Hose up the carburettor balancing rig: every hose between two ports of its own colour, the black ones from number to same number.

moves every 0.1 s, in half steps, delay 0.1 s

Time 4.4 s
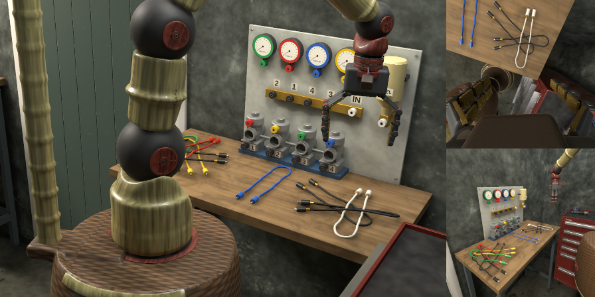C523 R584625556500600500598500481132e503503512

hold
hold
hold
hold
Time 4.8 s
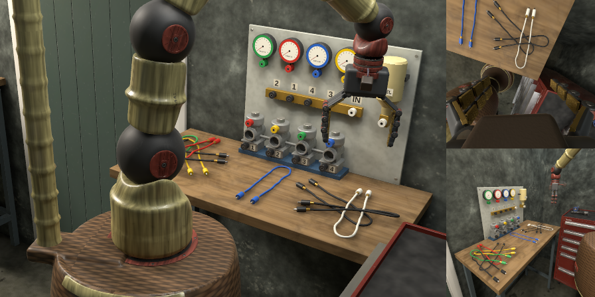C523 R584625556500600500598500481132e503504512

R493502522500496500460
R492508548502490499460
R489524577502482499460
R489540592502476499500
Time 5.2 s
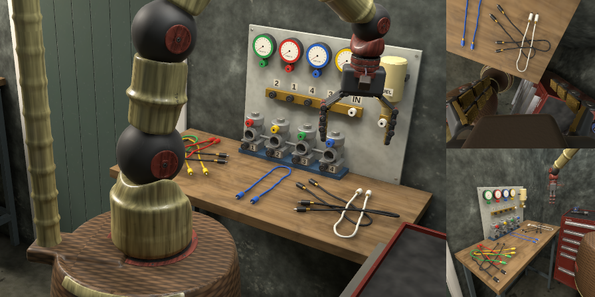C523 R583626562500600501599500486132e504505514

R487558601504466499500
R488568604506460500460
R488574604506456500460
R488576604506456500460
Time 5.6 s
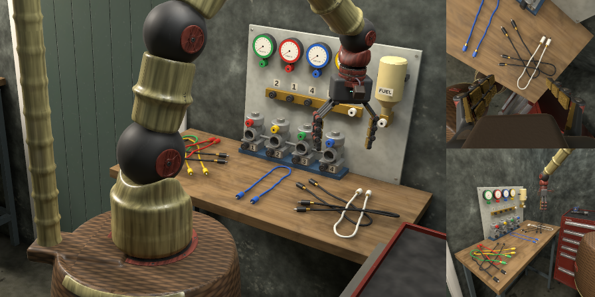C523 R581639583499600502600500509112e511511525

R488576604506456500460
R488574604506458500460
R488570596506464500460
R489568584506472500460
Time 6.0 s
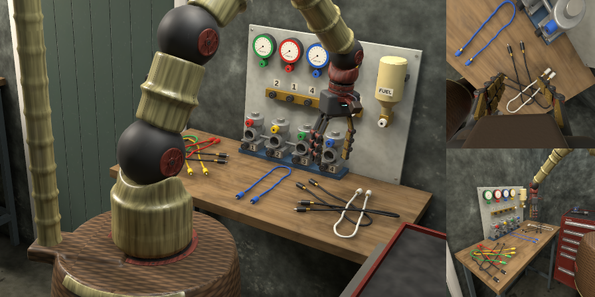C523 R579654604498600504592501538075e519521540

R492560558504482501460
R494552534504488501468
R496538516
R494526510
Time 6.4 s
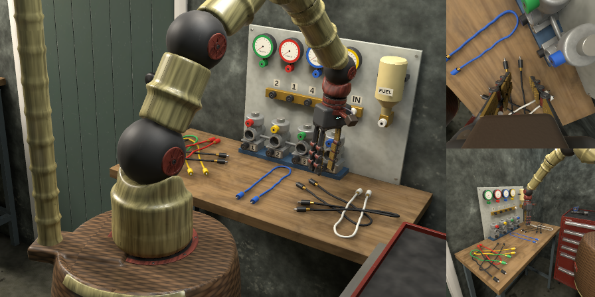C523 R578667615496600505587501549039e524531551

R493514506
R495508503
hold
hold
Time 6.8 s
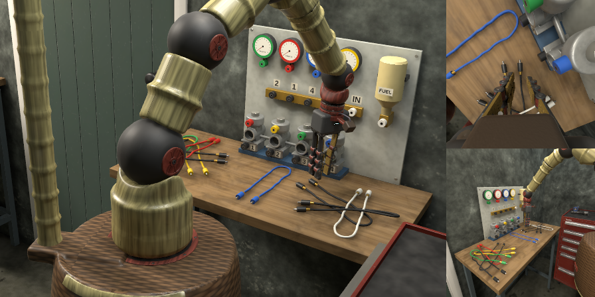C523 R578670617496600506587500549030e525534553

hold
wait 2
R495494497
R495492497
hold
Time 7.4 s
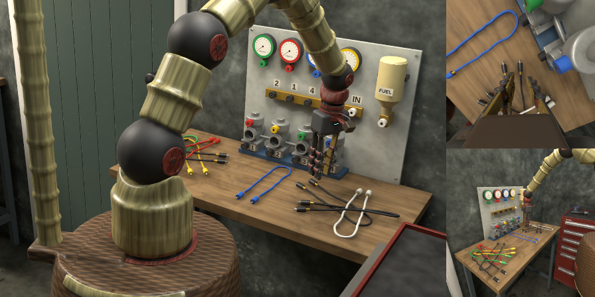C523 R577670616496600506587500549030e525533553

hold
hold
R492522510
R487544520500498500500
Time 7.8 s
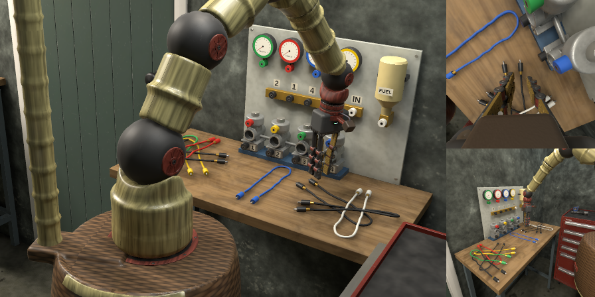C523 R577670616496600506587500549030e525533553

R486554516
R494538510
R496518501502500499500
hold
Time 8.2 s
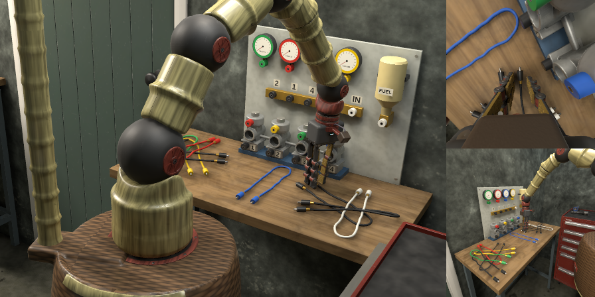C523 R576680620496600506587501550030e527539557

R497496497
hold
hold
hold
